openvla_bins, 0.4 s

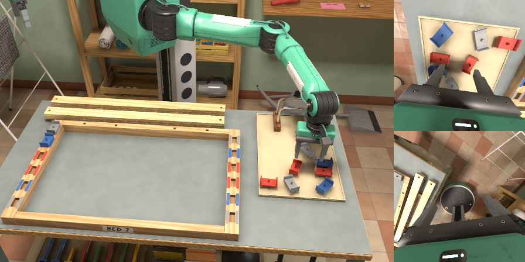R -666 -428 1561, 1 76 65, -60 -52 61, 110. L 361 79 1315, -1 75 66, -99 -12 12, 68. Base. Camera 1012, 0 -76 -65

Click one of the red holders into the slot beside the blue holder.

128 128 128 128 128 128 255 166 143 134 127 130 129 157 128 128 128
